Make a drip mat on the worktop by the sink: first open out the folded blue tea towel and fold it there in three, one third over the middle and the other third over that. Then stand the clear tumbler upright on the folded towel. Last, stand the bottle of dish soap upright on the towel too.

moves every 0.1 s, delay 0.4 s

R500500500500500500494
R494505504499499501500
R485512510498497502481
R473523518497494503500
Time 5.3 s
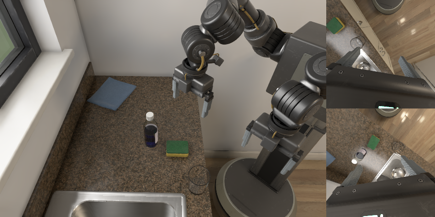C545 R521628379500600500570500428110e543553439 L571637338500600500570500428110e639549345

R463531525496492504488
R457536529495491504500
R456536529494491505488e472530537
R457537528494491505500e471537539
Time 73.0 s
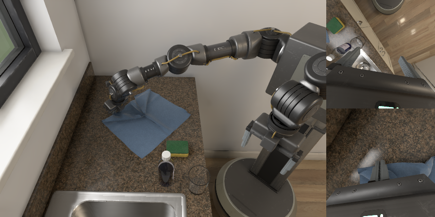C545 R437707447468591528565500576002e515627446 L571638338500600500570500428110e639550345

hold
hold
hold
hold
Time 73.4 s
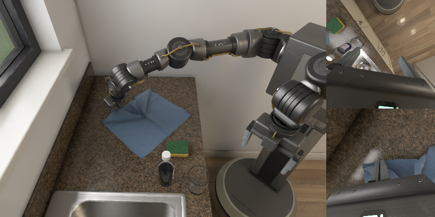C545 R438700445468591528565500576002e515622447 L571637338500600500570500428110e639550345

hold
R501499500
hold
R501499500
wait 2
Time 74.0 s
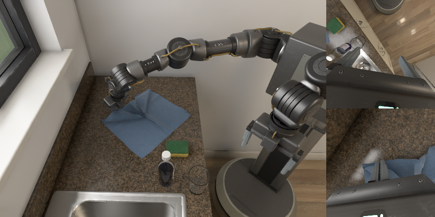C545 R438700445468591528565500576002e515622447 L571637338500600500570500428110e639550345

hold
R501498492497494497500
R503495482495488494500
R508493468493483491500
R513494459494483490500
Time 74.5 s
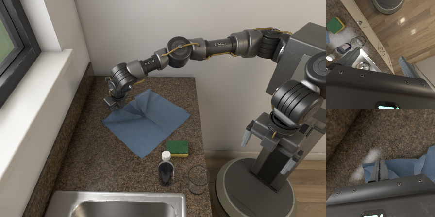C545 R438700445468591528565500576002e515622448 L571637338500600500570500428110e639550345

R515502456496487492500
R516513456498492496500
R515521462499497498500
R512522469
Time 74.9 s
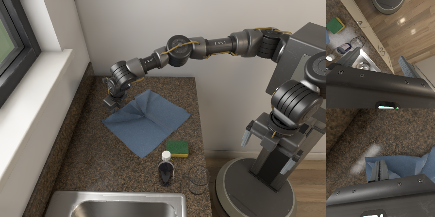C545 R439699439471594519555500584002e515620447 L571637338500600500570500428110e639550345

R509518476
R507513483500500500522
R504506490
R502502495
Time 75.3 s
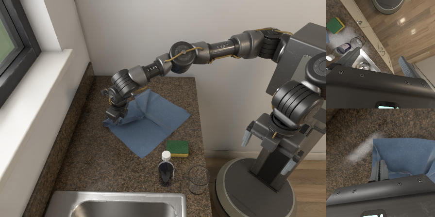C545 R446703421477597512543500590002e518624434 L571637338500600500570500428110e639550345

R501499498
hold
hold
hold
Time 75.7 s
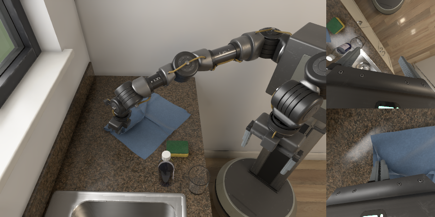C545 R448708415477597512544499590010e520627430 L571637338500600500570500428110e639550345

hold
hold
R500490499
R500481501
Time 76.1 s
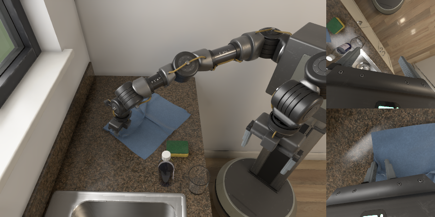C545 R448708414477597511543500590024e520627430 L571637338500600500570500428110e639550345

R504477514499502499500
R509480532498504497500
R512485550497506495500
R513491559496507494500
R514495564496507493500e496487568
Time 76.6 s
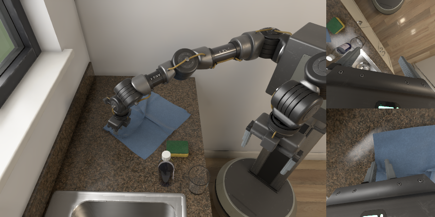C545 R448703414477597511543500590024e519624431 L571637338500600500570500428110e639550345

R515497562496507493505
R516500562496507493500
R515503561496507494511
R514506562496507494500
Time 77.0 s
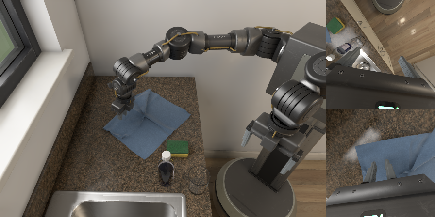C545 R452698434484598509551501586024e514616455 L571637338500600500570500428110e639550345

R514509560496507494503
R512508551496507495500
R510506538497505496500
R506502521
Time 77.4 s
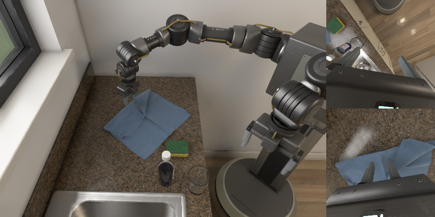C545 R459699461494600504560500580035e516614484 L571637338500600500570500428110e639550345

hold
hold
hold
hold
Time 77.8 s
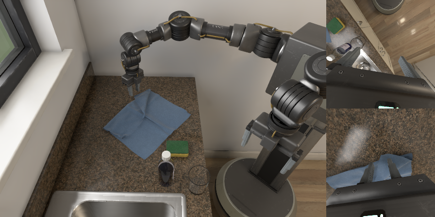C545 R462701478500600500565500576038e519616495 L571637338500600500570500428110e639550345

R500507502
R501513504500500500504
R501519505
R501520505
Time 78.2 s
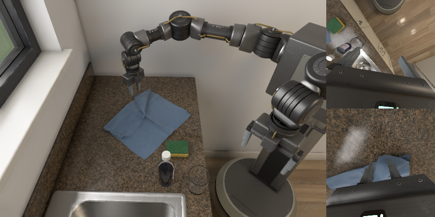C545 R463701478500600500565500576038e519616495 L571637338500600500570500428110e639550345

R501518503
R501513501500500500460
R500507500500500500460
R501502500500500500490
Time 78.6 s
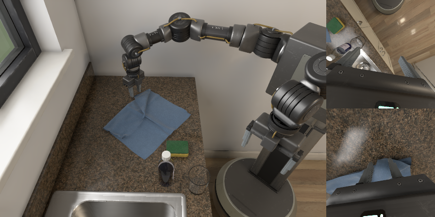C545 R463707480500600500565500576042e519618495 L571637338500600500570500428110e639550345

R501502500500500500490
R501502500500500500495
R501502500500500500495
R501502500500500500493
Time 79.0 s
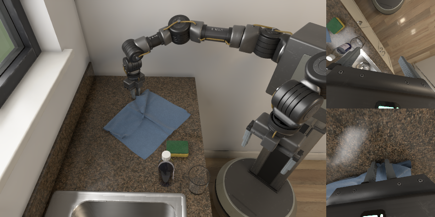C545 R463711480500600500565500576017e518621494 L571637338500600500570500428110e639550345

R501502500500500500495
R502501500
R503496499
R505490499
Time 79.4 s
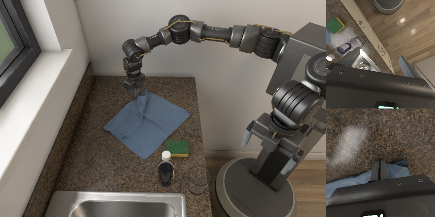C545 R463711480500600500565500576003e519621495 L571637338500600500570500428110e639550345

R508483498
R511478498
R510478498
R508483498500500500500
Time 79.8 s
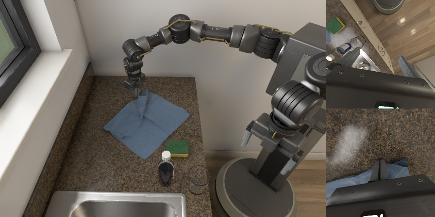C545 R464710480500600500565499576003e519621496 L571638338500600500570500428110e639550345

R504491498
hold
hold
hold
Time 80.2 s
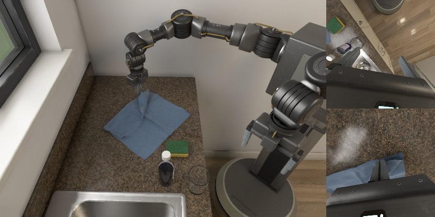C545 R468702479500600500565500576003e521617502 L571637338500600500570500428110e639550345

hold
R509499499506500497500e495493489 Le500500500
R518498496513500493500e491489476
R528493492520501489500e486480460 Le500500500
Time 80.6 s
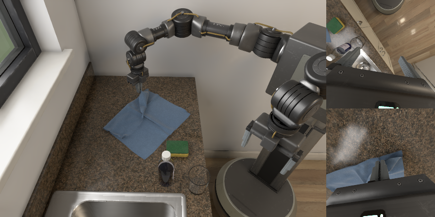C545 R468701479500600500565500576003e521617502 L571637338500600500570500428110e639550345

R535490492524501488500e486475451
R538495492522501490500e489478456
R539507494517502493500e494491472
R536517495510502496500e496503485
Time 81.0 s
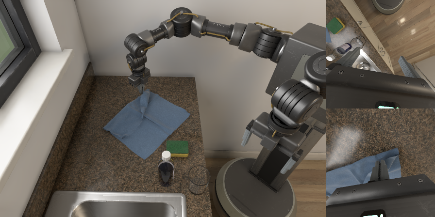C545 R473701478506599511565488575003e520614498 L571637338500600500570500428110e639550345

R532520495507501497500
R525518495
R518513494502500499519
R511506496
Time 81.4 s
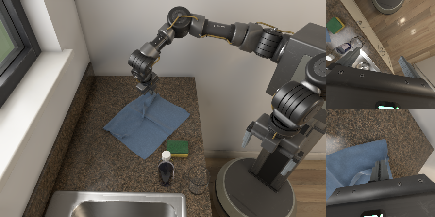C545 R487701475517591537564461567003e516607483 L571638337500600500570500428110e639550345

R507501498
hold
hold
R500500500
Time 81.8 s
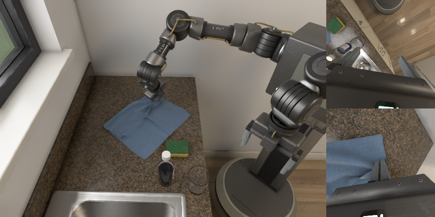C545 R496707473519589541563457564004e515610481 L571637338500600500570500428110e639550345

hold
hold
hold
hold
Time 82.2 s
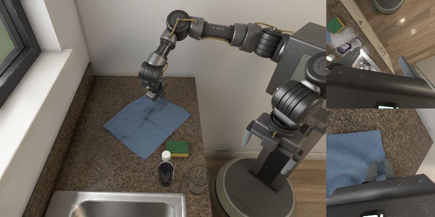C545 R497707473519589541563457564022e515610482 L571637338500600500570500428110e639550345

R503492498498496502500
R505483494496490504500
R508476484493482505500
R509476474491475504500
R509482458490468501500e503482500
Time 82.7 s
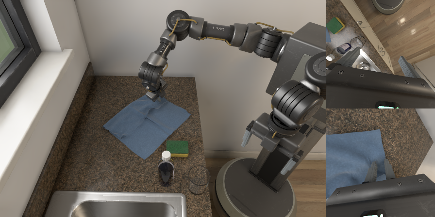C545 R497707473519589541563457564022e515610482 L571637338500600500570500428110e639550345

R508489446491463499500
R507495440492460498500
R506499440491460497507
R506502442490459495500
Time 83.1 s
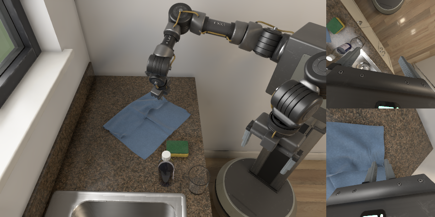C545 R500700468506593536549466580022e518605489 L571637338500600500570500428110e639550345

R506504445489458493513
R505507447490457492500
R504509448490457491503
R503508456492463491500
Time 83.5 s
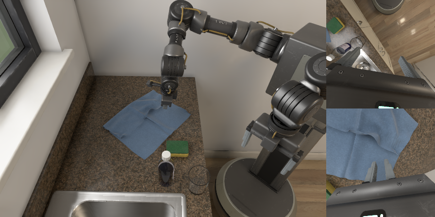C545 R503697445492597524500476597022e517600481 L571638337500600500570500428110e639550345

R503506467494472493500
R502503482497484496500
R502501494
hold
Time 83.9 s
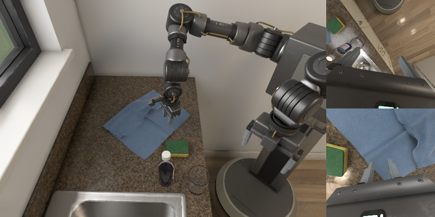C545 R505699424494600506444492583038e515601473 L571637338500600500570500428110e639550345

hold
hold
hold
R500507499
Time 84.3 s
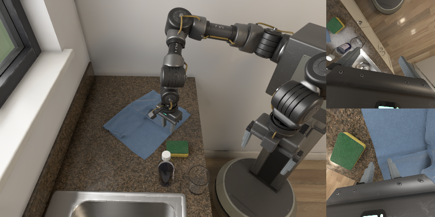C545 R506701415500600500424500565038e515602468 L571637338500600500570500428110e639550345

R501515498501500501500
R502522498e497518492
R502523498502500502500e497523493
R501520499e497520498
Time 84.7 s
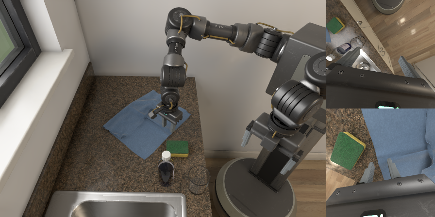C545 R506701415500600500424500565038e515603468 L571637338500600500570500428110e639550345

R501513499500500501462
R499506501
R499503502
R497502504
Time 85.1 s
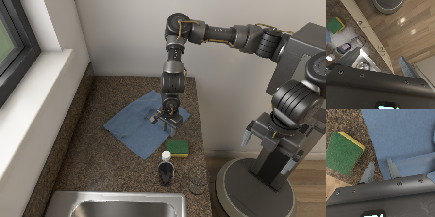C545 R507708414499600502424498565038e514608466 L571637338500600500570500428110e639550345

R497502503
R496502503
R497503503
R497503503
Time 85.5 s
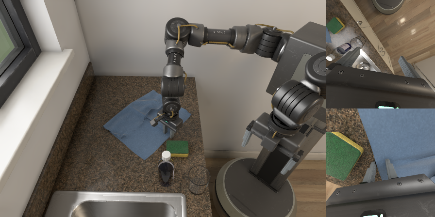C545 R507711414497600502424497565021e514611466 L571637338500600500570500428110e639549345

R496501503
R494493505
R493483507
R492476507
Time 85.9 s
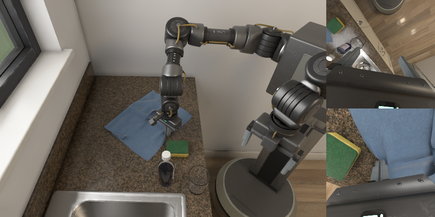C545 R506711416498600502424497565002e514611467 L571637338500600500570500428110e639549345

R494476507
R496483504
hold
hold
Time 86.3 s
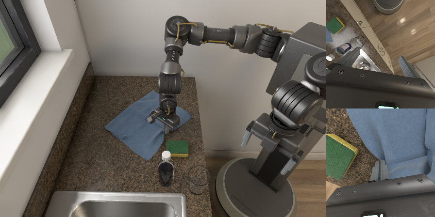C545 R503707418498600501424497565002e514609470 L571638338500600500570500428110e639549345

hold
hold
hold
hold
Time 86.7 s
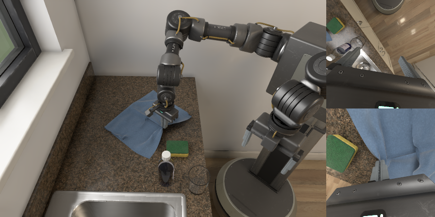C545 R502702419498600501424497565002e514607472 L571637338500600500570500428110e639549345

hold
hold
hold
R494490506
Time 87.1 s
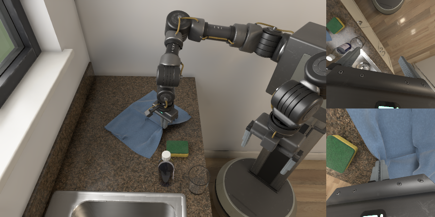C545 R502702419498600502424497565002e514607472 L571637338500600500570500428110e639549345

R486479512500500499500
R476469521499500499500
R470466527499500499500
R464471533499500499500e506488520
R461482535e505492515
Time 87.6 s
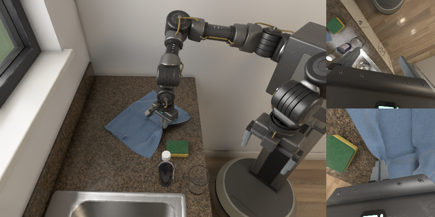C545 R501701420498600502424497565002e514606472 L571637338500600500570500428110e639549345

R461500535500500499500e502501508
R462515533e499509503
R465528531e497515498
R467533529
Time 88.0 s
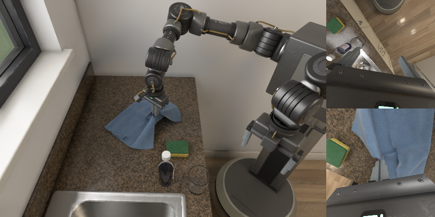C545 R488688431500600500424500565002e517601482 L571637338500600500570500428110e639550345

R472534525e495525493
R477531520e496524494
R483526515e496522495
R487519511500500501522e498518494
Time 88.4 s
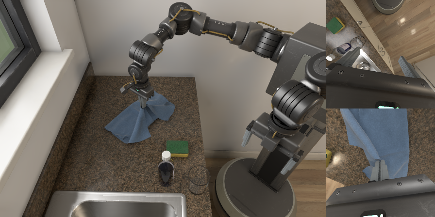C545 R475693442501600500424501565002e516604482 L571637338500600500570500428110e639550345

R492509506e499510496
R496504504e499506499
hold
hold
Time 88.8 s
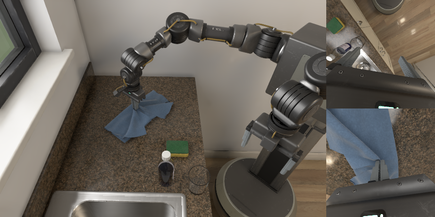C545 R464706452500600500424500565002e515614478 L571637338500600500570500428110e639550345

hold
hold
hold
hold
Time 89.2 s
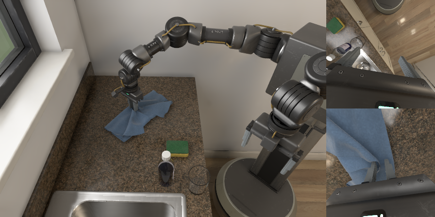C545 R462707453500600500424500565024e514616478 L571637338500600500570500428110e639550345

R500490500
R501481500500501500500
R505475499500508500500
R513478497500517500504
R524486494500528500500
R533495492500538500508
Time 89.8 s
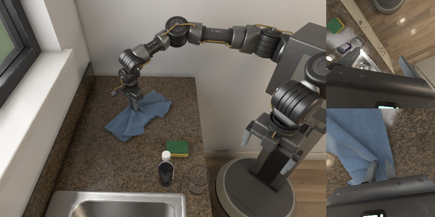C545 R462705453500600500424500565024e514615478 L571637338500600500570500428110e639550345

R537501490500544499500e506499522
R538503489500546499503e506497520
R538503489500546499500
R539503489500546500503
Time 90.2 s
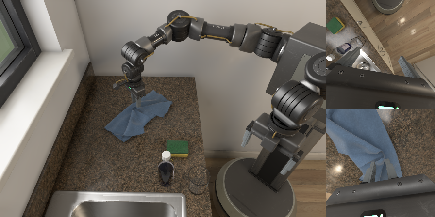C545 R469698452499600500445500584032e516611484 L571637338500600500570500428110e639550345

R539504489500547500500e504499512
R537504490500546500500e503497509
R532503492499539499500
R525502493499530499500
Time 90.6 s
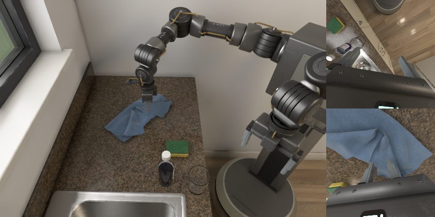C545 R486699447500600500512500599038e519612494 L571637338500600500570500428110e639550345

R514501496500517499500
R505501499500507499503
hold
R500500500500500500500
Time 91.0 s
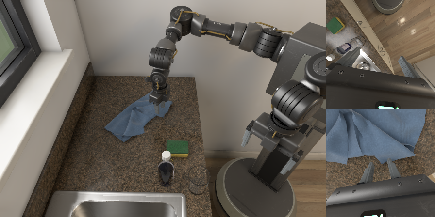C545 R498701444499600500561501580038e520612497 L571637338500600500570500428110e639550345

hold
hold
R500499499
hold
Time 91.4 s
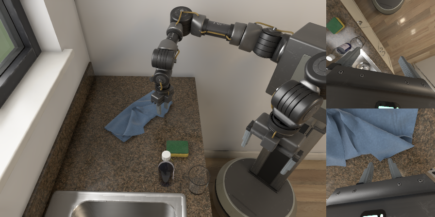C545 R500701444500600500566500576041e520612497 L571637338500600500570500428110e639550345

hold
hold
R502506499
R503513498
